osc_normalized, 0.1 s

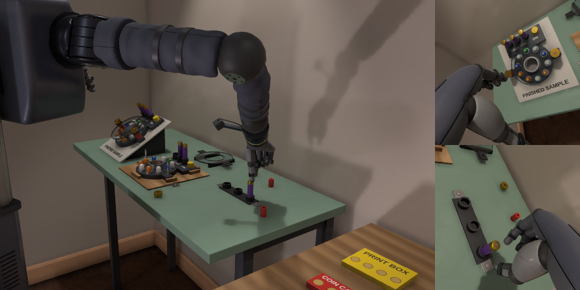R 455 -425 92, 0 0 -100, 97 26 0, 16, tips 15 25 124, 15 69 125, 6 44 74, -10 40 66, -21 39 59. L 461 315 274, 1 0 -100, -99 17 -1, 96, tips 15 12 123, 21 -106 124, 4 -106 125, -13 -107 122, -28 -104 102. Base. Camera -576 -920 526, 82 49 -29, 52 -86 1

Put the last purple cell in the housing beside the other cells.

[0.000, 0.000, 0.000, 0.000, 0.000, 0.000, 0.66, 0.000, 0.000, 0.000, 0.000, 0.000, 0.000, 0.000, 0.000, 0.000, 0.000, 0.000, 0.000, 0.000, 0.000, 0.000, 0.000, 0.000, 0.000, 0.000, 0.000, 0.000, -1.00, 0.000, 0.000, 0.000, 0.000, 0.000, 0.000, 0.000, 0.000, 0.000, 0.000, 0.000, 0.000, 0.000, 0.000, 0.000, 0.000, 0.000, 0.000]
